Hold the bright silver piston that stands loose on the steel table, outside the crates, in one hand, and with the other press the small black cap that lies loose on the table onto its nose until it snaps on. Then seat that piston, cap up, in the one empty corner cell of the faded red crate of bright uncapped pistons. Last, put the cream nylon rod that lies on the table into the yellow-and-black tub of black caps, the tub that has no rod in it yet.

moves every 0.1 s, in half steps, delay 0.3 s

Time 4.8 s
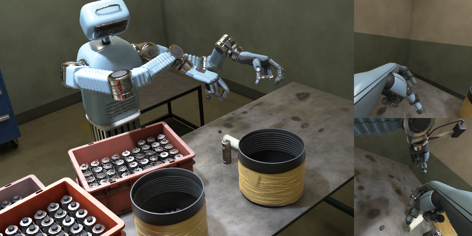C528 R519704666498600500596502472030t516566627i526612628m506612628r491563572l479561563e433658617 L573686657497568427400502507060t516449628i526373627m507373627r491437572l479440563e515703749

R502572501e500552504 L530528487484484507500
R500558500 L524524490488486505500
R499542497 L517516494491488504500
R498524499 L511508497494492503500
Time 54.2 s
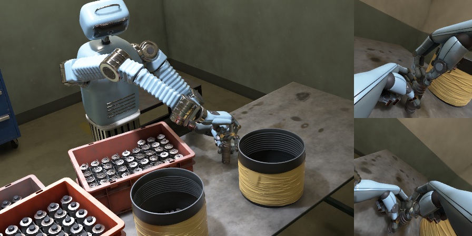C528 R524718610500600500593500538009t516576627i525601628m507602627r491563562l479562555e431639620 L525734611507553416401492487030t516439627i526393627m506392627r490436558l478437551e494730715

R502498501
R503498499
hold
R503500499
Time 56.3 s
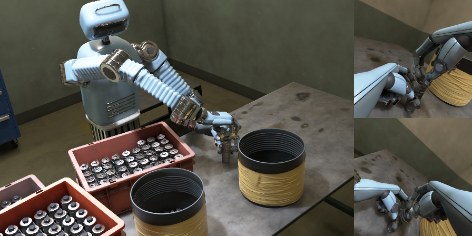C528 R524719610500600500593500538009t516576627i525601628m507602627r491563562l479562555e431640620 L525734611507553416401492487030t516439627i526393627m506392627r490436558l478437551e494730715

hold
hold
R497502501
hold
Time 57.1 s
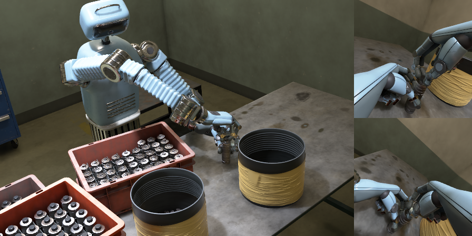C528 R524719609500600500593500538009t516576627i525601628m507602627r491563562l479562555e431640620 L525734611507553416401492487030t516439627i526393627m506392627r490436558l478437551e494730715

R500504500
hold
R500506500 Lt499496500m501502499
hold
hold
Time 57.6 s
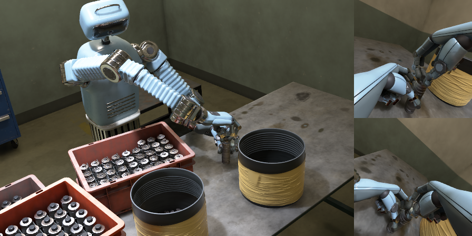C528 R524719609500600500593500538009t516576627i525601628m507602627r491563562l479562555e431640619 L525734611507553416401492487030t516439627i526393627m506392627r490436558l478437551e494730715

hold
hold
Rt500502499i500499499m500498500l500500499
Rt500501500i500499500m500499500l500500499
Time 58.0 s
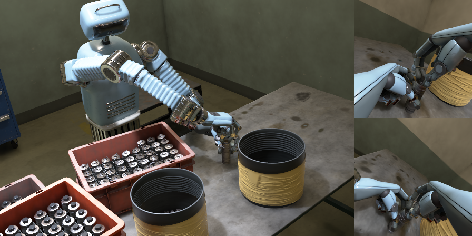C528 R524719609500600500593500538009t516576627i525601628m507602627r491563562l479562555e431641619 L525734611507553416401492487030t515439627i526393627m507392627r490436558l478437551e494730715

Rt500499500i500501500m500501500l501500500
Rt500497499i500504501m500503500l501500501
Rt500496499i500506500m500505500
Rt501493499i500512500m500511500r500499504l501499503
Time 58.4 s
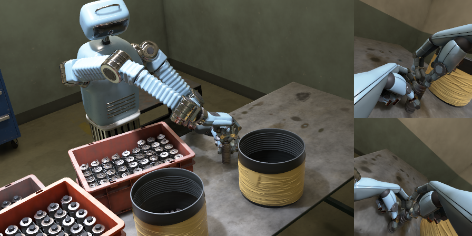C528 R524719609500600500593500538010t516575627i526601628m507602627r490564562l478562554e431641619 L525734611507553416401492487030t515439627i526393627m507392627r490436558l478437551e494730715

Rt500495500i500508499m500508499r500498505l501498504 Lt502496500i499503500
Rt500497501m500504500r500498505l501499505
Rt499496501r500499504l501499504
Rt500499500r500500503l501500502
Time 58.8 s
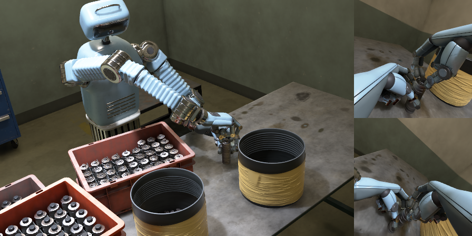C528 R524720609500600500592500538024t517570626i526610628m507611628r490563564l479561557e431641619 L525734611507553416401492487030t515439627i526393627m507392627r490436558l478437551e494730715

Rt500500499r500501502l501501502
Rt500501498r500501502
Rr500501502
hold
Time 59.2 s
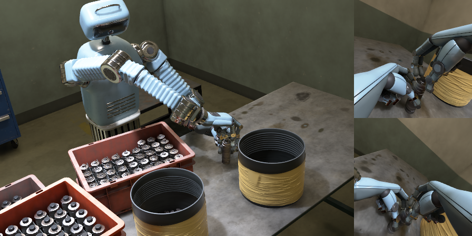C528 R524720609500600500592500538031t516565628i526612627m507612628r491562569l479560561e431641619 L525734611507553416401492487030t516438628i525392628m507392627r490436558l478437551e494730715

R499498502
R499494502
R500490500
R500484500
R503480502
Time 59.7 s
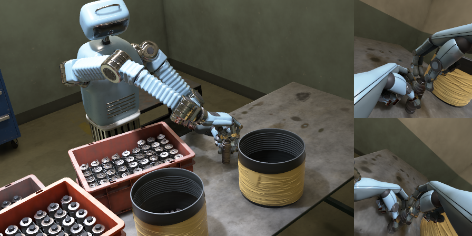C528 R524719609500600500592500538030t516566626i526612627m507612628r491563571l479561563e431641619 L525734611507553416401492487030t516438628i525392628m507392627r490436558l478437551e494730715

R514486508
R523494513
R524500514
R519500511
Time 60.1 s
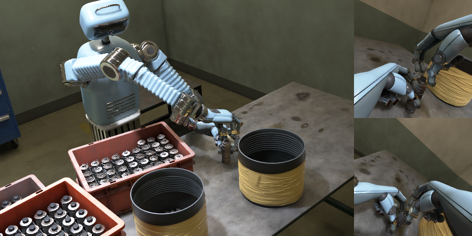C528 R525716610500600500593500538030t516566626i526612627m507612628r491563571l479561563e431639620 L525734611507553416401492487030t517438628i525392628m507392627r490436558l478437551e494730715

R510500506
hold
hold
hold
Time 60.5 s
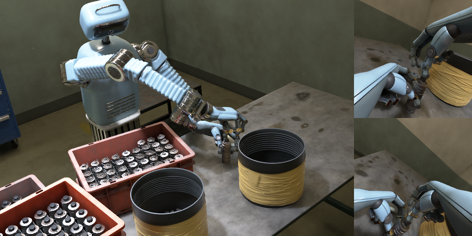C528 R530716612500600500592500538030t516566626i526612627m507612628r491563571l479561563e434641623 L525734611507553416401492487030t517438628i525392628m507392627r490436558l478437551e494730715

R503500499
R504502500
R504506500
R503506499
R501510498
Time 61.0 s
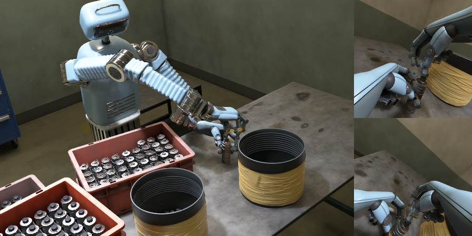C528 R530716612500600500592500538030t516566626i526612627m507612628r491563571l479561563e435642623 L525734611507553416401492487030t517438628i525392628m507392627r490436558l478437551e494730715

R500512500
R500514500
R500520500e498518487
R500526500e497520489
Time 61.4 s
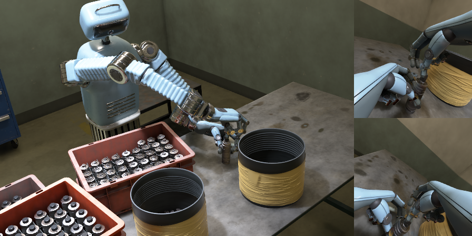C528 R531717612500600500593500538030t516566626i526612627m507612628r491563571l479561563e436644623 L525734611507553416401492487030t517438628i525392628m507392627r490436558l478437551e494730715

R498532499t500499500
R498538499
R497544501
R498546499
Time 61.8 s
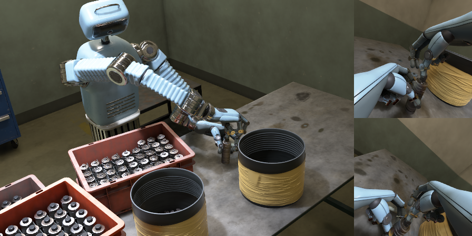C528 R531718612500600499593500538030t516566626i526612627m507612628r491563571l479561563e435645623 L525734611507553416401492487030t517438628i525392628m507393627r490436558l478437551e494730715

L504502497500500500500
R500546500
hold
hold
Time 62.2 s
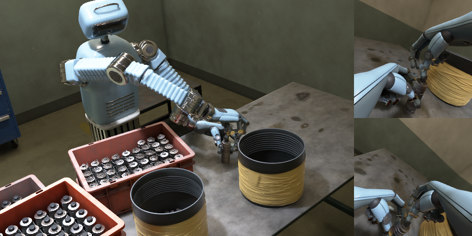C528 R531718612499600499593501537030t517566626i526612627m507612628r491563571l479561563e436645623 L524734612507553416401492487029t517438628i525392628m507393627r490436558l478437551e494729716

R498538499
R498528499
R500512500
R499496502
R499486502502498497500
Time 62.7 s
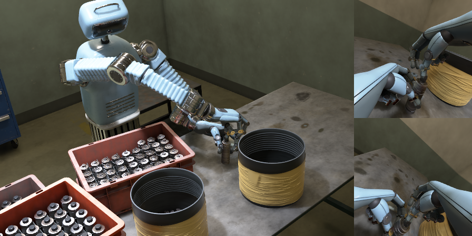C528 R531718612499600499593502537030t516566626i526612627m507612628r491563571l479561563e436645623 L525734611507553416401492487029t517438628i525392628m507393627r490436558l478437551e494730716

R500480500
R502484501
hold
R500500500
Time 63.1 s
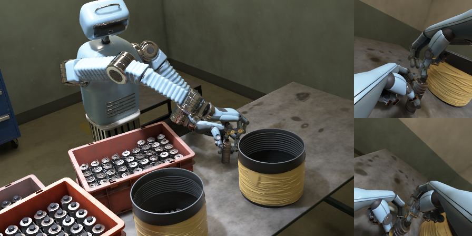C528 R531717612499600499592501538030t516566626i526612627m507612628r491563571l479561563e435644623 L525734611507553416401492487029t517439628i525393628m507393626r490436558l478437551e494730716

hold
Lt499496500i500504499m499501501
hold
R500502500
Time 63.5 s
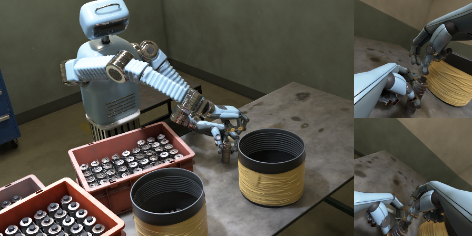C528 R531715612500600500592500538030t516566626i526612627m507612628r491563571l479561563e435643623 L525734611507553416401492487029t517439628i525393628m507393626r490436558l478437551e494730715

R501506498
R501512498
R501516498
R500516500
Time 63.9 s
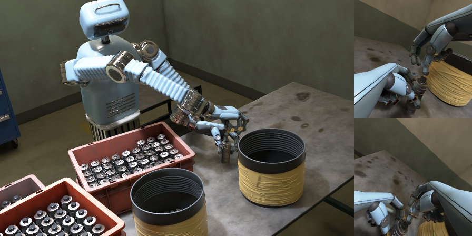C528 R531715612500600500592500538030t516566626i526612627m507612628r491563571l479561563e435643623 L525734611507553416401492487029t516439628i526393628m506393627r490436558l478437551e494730716

R498518499
R498520499
R498528499
R498534499
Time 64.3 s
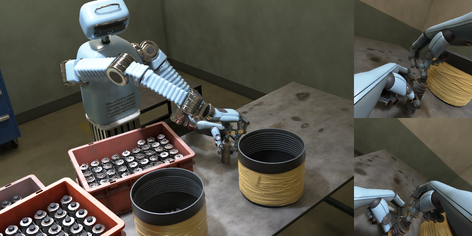C528 R531718612500600500592500538030t516566626i526612627m507612628r491563571l479561563e435645622 L525734611507553416401492487029t516439628i526393628m506393628r490436558l478437551e494730715

R497542501
R497550501
R498558499
R498562499t499500500
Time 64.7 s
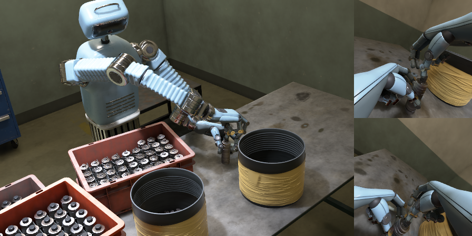C528 R531718612500600499593500538030t517566626i526612627m507612628r491563571l479561563e435646623 L525734611507553416401492487029t516438628i526393628m506393628r490436558l478437551e494729715

R498564499
R505506496500500500500 L505506496t501491498i499509498m500507499
Rt498501500
hold
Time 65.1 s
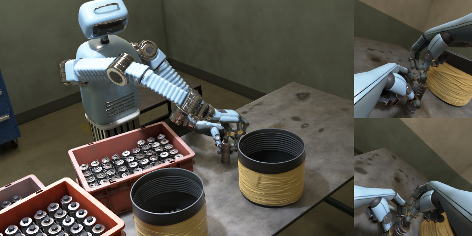C528 R530718612499600499593502537031t517565627i526612627m507612628r491563571l479561563e436646623 L524734611507553416401492487029t515438628i526393628m506393628r490436558l478437551e494729715

R498506499502500497500 L500502500
hold
Rt500499500i500501500m500501500 Li499508499
R500506500t500489501i500509500m500510500 Lt500496500i499504500m500502500
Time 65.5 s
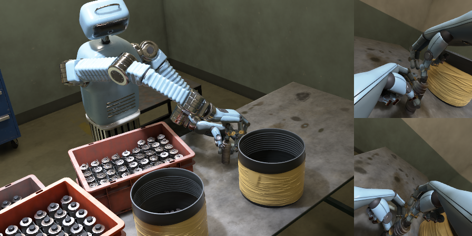C528 R531718612498600498593503537030t515566627i526612627m507612628r491563571l479561563e436645624 L525734611507553415401492487028t516438627i526394628m507394628r490436558l478437551e494730715

R499502497t501487501 Lt500501500i500500499m500499500
R498498499t501487501i500507500 Lt500502500i500498500m500498500
R498494499t501491500 Lt500503501i500495500m500495500
R498490499 Lt500511501i501483500m500482500r500500502l501501503
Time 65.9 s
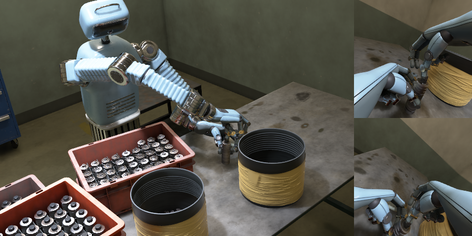C528 R531718612498600499593502537040t515561627i526618627m507618628r491563571l479561563e436645623 L525734611507553416401492487029t516439627i526394628m507394628r490436558l478437551e494730715

R494492499t500499500 L498502499t500516500i500481499m500481499r500500505
R489494499501500498500t500503500 L496500500t501515499i499487499m500487499r500503507l501501507
R488496498t500504500 L494500499t501511499r500501508l501500505
R486498497 L494500499t500497500r500499505l500499504
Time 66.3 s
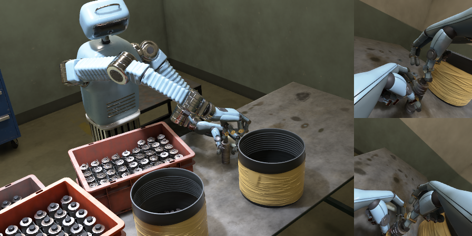C528 R531717611498600499593502537054t516552628i526622627m507622627r491563571l479561563e435644623 L525734611507553416401492487049t516447628i527382628m507382629r490436559l478438553e494730716

R485500498 L496500500t500491500r500499505l501500502
R485500498501500498500 L495498502r500500503l501500502
R485502498 L495498502t500495500r500500503
R486500497 L495492509l501500502
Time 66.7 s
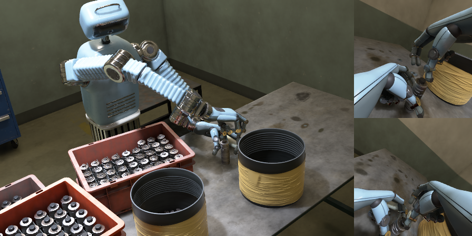C528 R528716611499600499593501537050t516555628i526622627m507622627r491563571l479561563e433641622 L524734611507553416401492487066t516456628i525374627m507374627r491437568l478438559e493730715

R486500497503500499500 L495482518
R487500499 L496474528r500500501
R489500499 L497472533l501501501
R494500499 L497468537e512492523
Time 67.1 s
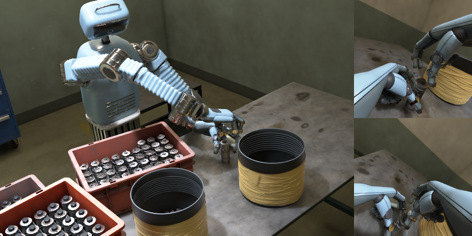C528 R525716610500600500593500537050t516556628i526622627m507622627r491563571l479561563e431639619 L523733612507553416401492487058t516448628i525374627m507374627r491437571l479439561e493730716

L495464541e516492525
L496468539
R497500501 L497476530
L499484518
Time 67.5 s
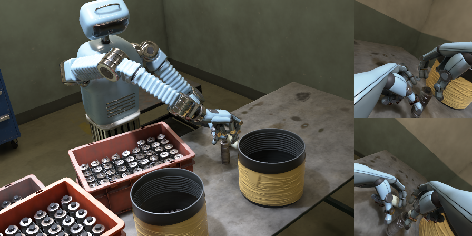C528 R523716610500600501593499537050t516556628i526622627m507622627r491563571l479561563e429638618 L522726620507553416401492487058t516448628i525374627m507374627r491437572l479439562e495729720

L500494509
hold
R500500500
hold
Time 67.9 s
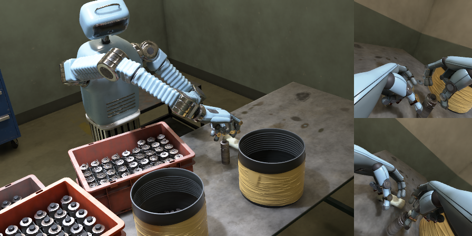C528 R523716610500600501593499537050t516556628i526622627m507622627r491563571l479561563e429638618 L522722626507553416401492487058t516448628i525374627m507374627r491437572l479439562e496729724

R500504500
R500512500
R500520500
R500528500
R499528502
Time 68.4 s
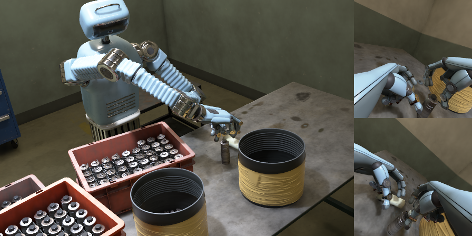C528 R523717610500600501593499537050t516556628i526622627m507622627r491563571l479561563e429638618 L522722626507553416401492487058t516448628i525374627m507374627r491437572l479439562e496729724

R499522502
R500512500
hold
R499500502
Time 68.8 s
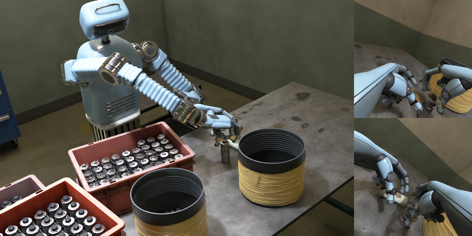C528 R523723610500600501593499537050t516556628i526622627m507622627r491563571l479561563e429642617 L522722626507553416401492487058t516448628i525374627m507374627r491437572l479439562e496729724

R499500502
Ri500499500m500499500
Rt500504499i500495500m500495499
Rm500495499
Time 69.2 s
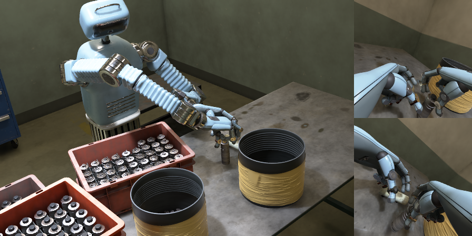C528 R523724610500600501593499537050t516556628i526622627m507622627r491563571l479561563e430643617 L522722626507553416401492487058t516448628i525374627m507374627r491437572l479439562e496729724

Rt500505499i500495500m500495500
Rt500505499i500495500m500495500
Rt499500500i500495500m500495500
Ri500495500m500495500
Ri500495500m500495500
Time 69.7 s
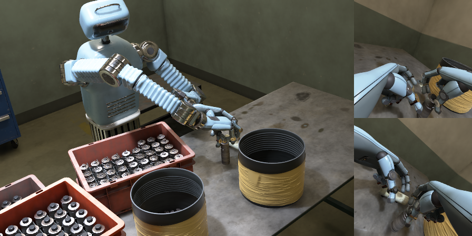C528 R523724610500600501593499537040t517561627i526617627m507617627r491563571l479561563e430643617 L522722626507553416401492487058t516448628i525374627m507374627r491437572l479439562e496729724

Rt500499500i500495500m500495500
Ri500495500m500495500
Ri500495500m500500501
Ri500495500m500501500
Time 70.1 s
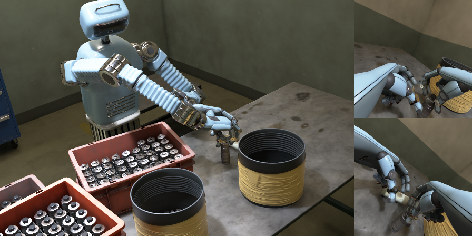C528 R523724610500600501593499537033t516561627i526610627m507611627r491563571l479561563e430643617 L522722626507553416401492487058t516448628i525374627m507374627r491437572l479439562e496729724

Rt500505500i499499500m500498500r500500499
Rt500511499i499496499m500493498r500500497l501500497
Rr500499496
Rt501511499i499494498m499493498r500500496l501500496
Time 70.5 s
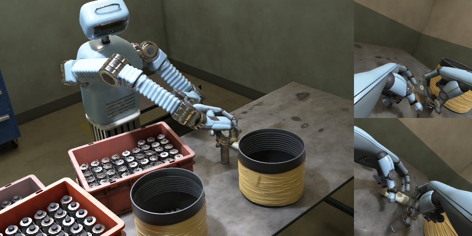C528 R523724610500600501593499537031t516560627i526606627m507609628r491563571l479561563e430643617 L522722626507553416401492487058t516448628i525374627m507374627r491437572l479439562e496729724

Rt501511499i499493498r499500496l501500496
Rr499500496
Rm500492498r499500496l500500497
Rr500500496l500500497 Lt500501500i500499500m500499500
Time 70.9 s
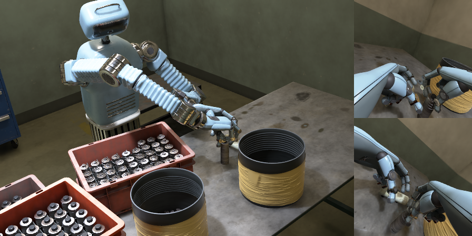C528 R523724610500600501593499537027t516563627i526606627m507608627r491562568l480561559e430643617 L522722626507553416401492487058t516448628i525374627m507374627r491437572l479439562e496729724

R500498500t500510498r500500496l500500497 L502494505502502497500t500504500i500496500m500497500
R500496500t500512498i498492498m500490497l500501497 L507486516504506493500m500497500
R500490500t500513498i498491498r499501498l500501497 L516478529505512487500
R499482502t501513498r499501498 L520470541507516479500e534466570
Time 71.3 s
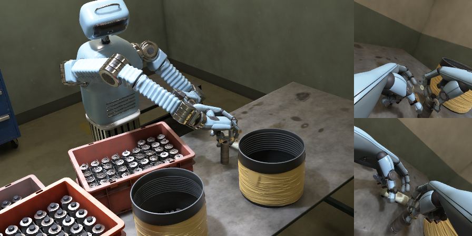C528 R523724610500600501593499537026t516564628i526606627m506608627r491562563l479561555e430643617 L522722626507553416401492487058t516448628i525374627m507373627r491437572l479439562e496729724

R498476503t501514497i499490497m500488496r500502498 L523466545509520475500
R496474507498504499500r500502499l501500499 L526470544510522474500
R491476508500510500500r500502499 L528478541509520473500
R485476514501514498500t501514498r499502499 L528482536509520473500
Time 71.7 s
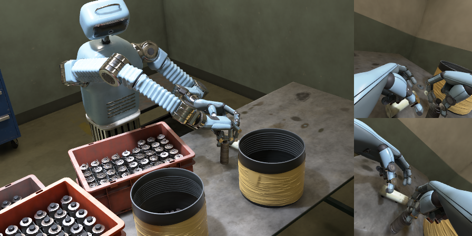C528 R523723610500600501593500537026t516565627i525606627m506608628r490562559l478562552e429642617 L525718632506556418400503495065t516452628i525370627m507371627r491437572l479439562e501724734

R480482519500518500500 L526482535510522474500e517432581
R479486520500520500500 L526484535510522474500e513426579
R481486521500520500500 L527486534508520474500e506428570
R479488520500518500500 L526486531509520475500e500432562
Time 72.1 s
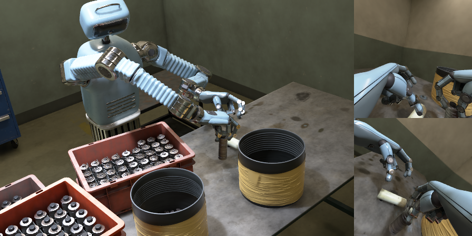C528 R522719612501600501595499531026t516565627i526605627m507608628r490564558l478563551e426635617 L531713641505561421403523512065t516452628i525370627m507371627r491437572l479439562e507713753

R484488516500514500500 L519488527507516479500e496444548
R487492511499510502500 L514492520506512485500e496462532
R492494507499506502500 L509496512503506490500e497480517
Le499494506
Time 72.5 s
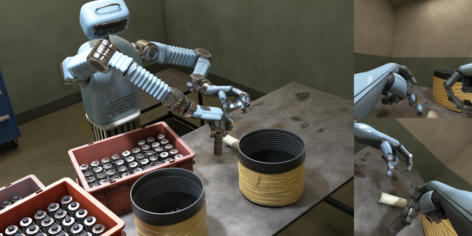C528 R518716616501600500599499516025t516565627i526605627m507608628r490565557l478563551e420628616 L537710648504566425413539530065t516452628i525370627m507371627r491437572l479439562e508697769

L499498502500500500500
L498498499
R499496502
hold
